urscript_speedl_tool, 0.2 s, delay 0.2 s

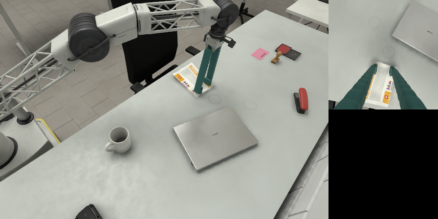R 246 757 759, 1 100 1, -67 2 -74, 66. Camera 1535, 3 79 61, 100 -4 0

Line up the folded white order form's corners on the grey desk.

speedl(in_tool([-0.002, -0.001, -0.001, 0.01, 0.01, 0.00]), a=5)
rq_move(170)
